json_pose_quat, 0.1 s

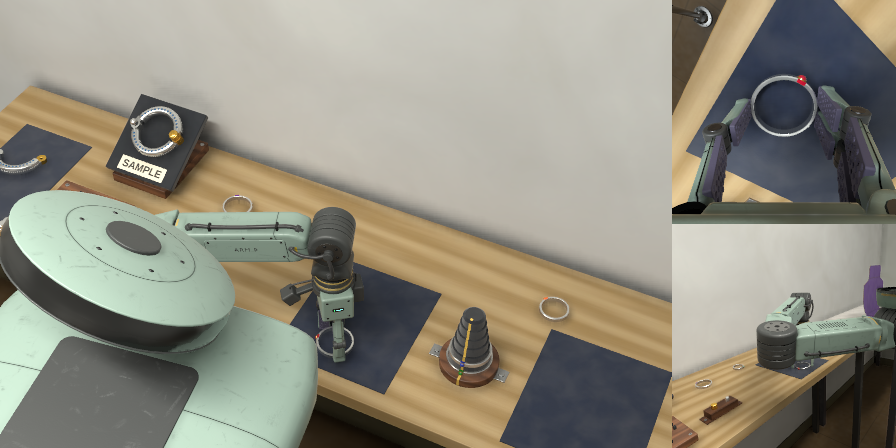R 567 -72 842, 0 0 -100, 88 48 0, 63. Base. Camera -472 -446 2246, 66 23 -72, 31 -95 -2
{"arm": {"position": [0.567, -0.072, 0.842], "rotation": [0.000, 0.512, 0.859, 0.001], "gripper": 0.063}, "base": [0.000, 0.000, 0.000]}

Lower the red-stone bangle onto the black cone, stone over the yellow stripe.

{"arm": {"position": [0.567, -0.072, 0.847], "rotation": [0.000, 0.503, 0.865, 0.001], "gripper": 0.054}}
